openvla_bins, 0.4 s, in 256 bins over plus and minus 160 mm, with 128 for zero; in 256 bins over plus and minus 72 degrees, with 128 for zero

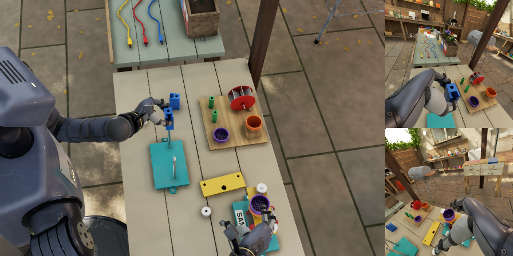R 138 235 1148, -27 -29 92, 94 -27 19, 96, tips 15 -12 123, 21 106 124, 4 106 125, -13 107 122, -28 104 102. L -80 -38 1384, 68 27 68, 16 85 -51, 33, tips 16 -22 124, 24 -70 126, 7 -70 125, -10 -43 56, -22 -42 51. Base. Camera 1403, 2 -52 -86

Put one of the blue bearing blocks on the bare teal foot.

128 128 128 128 128 128 255 128 128 128 128 128 128 128 128 128 128 128 128 128 128 128 127 131 133 128 128 128 47 128 128 128 128 128 128 128 128 128 128 128 128 128 128 128 128 128 128
